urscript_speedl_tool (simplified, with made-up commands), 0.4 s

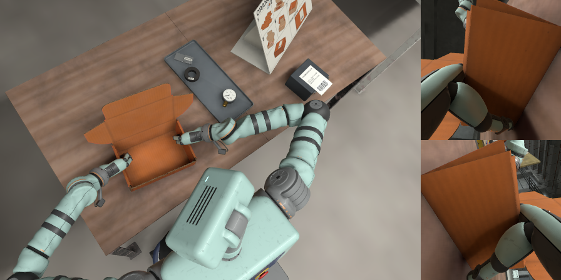R 18 1143 423, -46 81 35, -86 -32 -39, 35, tips 8 -8 103, 17 41 103, 4 37 100. L -173 1140 336, 2 79 62, -85 34 -41, 32, tips 13 -5 104, 18 -59 106, 4 -40 99. Base. Camera 1179, 11 93 34, 99 -12 0

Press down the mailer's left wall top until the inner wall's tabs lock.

right: speedl(in_tool([-0.010, -0.011, 0.002, 0.04, -0.10, -0.08]), a=5)
right: rq_move(152)
right: set_thumb([0.000, 0.000, 0.000])
right: set_index([0.000, 0.000, 0.000])
right: set_middle([0.001, 0.016, 0.002])
left: speedl(in_tool([-0.003, 0.007, -0.001, -0.06, -0.01, 0.05]), a=5)
left: rq_move(200)
left: set_thumb([0.000, 0.000, 0.000])
left: set_index([0.000, 0.000, 0.000])
left: set_middle([0.003, 0.005, -0.004])
set_base([0.000, 0.000, 0.000])
